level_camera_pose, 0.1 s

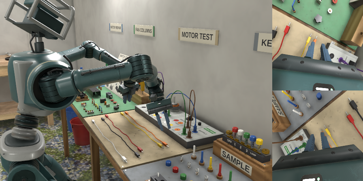R 124 484 1149, 25 88 -41, -97 24 -8, 22. L -58 484 1556, -13 90 41, 79 -16 59, 22. Base. Camera 572, 0 26 96, 100 1 0
R531621537525588459403524492022 L485621639487590541579484559022 B500500500

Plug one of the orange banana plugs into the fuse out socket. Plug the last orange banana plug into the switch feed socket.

R531623538525582448404515477022 L485622640479583551585489552022
